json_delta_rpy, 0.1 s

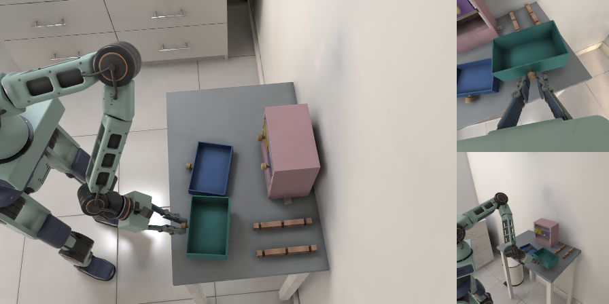R 503 -41 845, 68 16 -72, 23 -97 0, 19. Base. Camera 759 -351 2073, -13 42 -90, 96 28 -1

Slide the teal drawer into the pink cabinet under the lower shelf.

{"arm": {"position": {"x": 8.0, "y": 20.2, "z": 9.5}, "rotation": {"roll": -0.1, "pitch": 0.1, "yaw": 1.1}, "grip": 0.08}}
